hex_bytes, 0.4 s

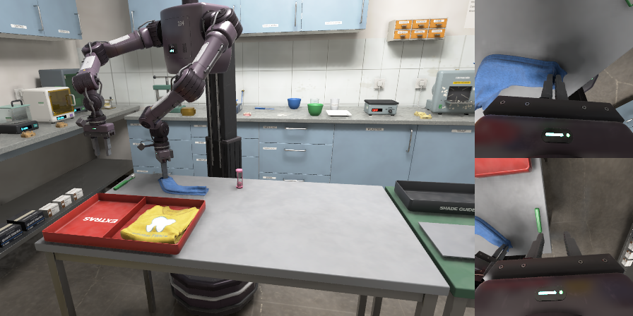R -565 357 1170, 0 100 0, -98 0 18, 40. L -334 489 1229, 4 99 -10, -41 11 91, 5. Base. Camera 509, -1 32 95, 100 2 0

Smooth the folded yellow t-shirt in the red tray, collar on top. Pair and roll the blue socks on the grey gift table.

8037FB7FF800800800A2D7FE790746601808800F01800800800
